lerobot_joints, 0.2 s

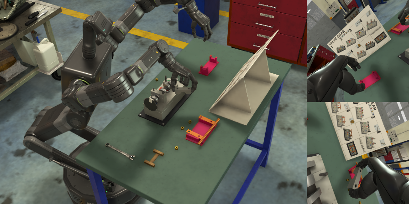R joints 137 20 -101 100 81 -87 62, 538 -60 995, 5 -32 -95, 99 15 0, 69, tips 15 5 124, 24 89 125, 7 90 125, -10 43 56, -22 42 51. L joints 141 55 -102 88 104 -75 12, 567 284 1062, 0 0 -100, -93 37 0, 46, tips 14 -16 125, 24 -76 125, 6 -77 125, -10 -40 66, -21 -39 59. Torso joints 151. Camera 797 -1372 2119, -22 71 -67, 97 23 -7
{"right_j1.pos": 136.9, "right_j2.pos": 20.1, "right_j3.pos": -101.3, "right_j4.pos": 99.7, "right_j5.pos": 81.0, "right_j6.pos": -87.2, "right_j7.pos": 62.4, "right_grip.pos": 72, "right_thumb_x.pos": 14.8, "right_thumb_y.pos": 5.2, "right_thumb_z.pos": 124.1, "right_index_x.pos": 23.7, "right_index_y.pos": 89.5, "right_index_z.pos": 125.2, "right_middle_x.pos": 6.7, "right_middle_y.pos": 89.6, "right_middle_z.pos": 125.0, "right_ring_x.pos": -10.1, "right_ring_y.pos": 43.4, "right_ring_z.pos": 55.8, "right_little_x.pos": -22.0, "right_little_y.pos": 42.2, "right_little_z.pos": 50.7, "left_j1.pos": 141.4, "left_j2.pos": 54.7, "left_j3.pos": -101.9, "left_j4.pos": 87.6, "left_j5.pos": 103.9, "left_j6.pos": -74.8, "left_j7.pos": 12.4, "left_grip.pos": 48, "left_thumb_x.pos": 14.5, "left_thumb_y.pos": -16.1, "left_thumb_z.pos": 124.8, "left_index_x.pos": 23.9, "left_index_y.pos": -76.4, "left_index_z.pos": 125.1, "left_middle_x.pos": 6.0, "left_middle_y.pos": -77.1, "left_middle_z.pos": 124.9, "left_ring_x.pos": -10.1, "left_ring_y.pos": -39.9, "left_ring_z.pos": 66.3, "left_little_x.pos": -21.0, "left_little_y.pos": -39.1, "left_little_z.pos": 59.3, "t1.pos": 150.7}

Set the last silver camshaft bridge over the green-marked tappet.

{"right_j1.pos": 139.2, "right_j2.pos": 12.4, "right_j3.pos": -99.8, "right_j4.pos": 95.9, "right_j5.pos": 85.7, "right_j6.pos": -95.4, "right_j7.pos": 72.8, "right_grip.pos": 57, "right_thumb_x.pos": 16.0, "right_thumb_y.pos": 24.8, "right_thumb_z.pos": 123.2, "right_index_x.pos": 23.0, "right_index_y.pos": 79.7, "right_index_z.pos": 125.3, "right_middle_x.pos": 6.6, "right_middle_y.pos": 79.7, "right_middle_z.pos": 123.9, "right_ring_x.pos": -10.4, "right_ring_y.pos": 42.7, "right_ring_z.pos": 56.0, "right_little_x.pos": -21.6, "right_little_y.pos": 42.2, "right_little_z.pos": 50.6, "left_j1.pos": 141.4, "left_j2.pos": 54.7, "left_j3.pos": -101.8, "left_j4.pos": 87.6, "left_j5.pos": 103.9, "left_j6.pos": -74.8, "left_j7.pos": 12.4, "left_grip.pos": 48, "left_thumb_x.pos": 14.6, "left_thumb_y.pos": -15.8, "left_thumb_z.pos": 124.0, "left_index_x.pos": 24.0, "left_index_y.pos": -76.5, "left_index_z.pos": 125.1, "left_middle_x.pos": 5.9, "left_middle_y.pos": -77.2, "left_middle_z.pos": 124.9, "left_ring_x.pos": -10.2, "left_ring_y.pos": -40.1, "left_ring_z.pos": 65.6, "left_little_x.pos": -20.6, "left_little_y.pos": -39.1, "left_little_z.pos": 59.5, "t1.pos": 150.5}
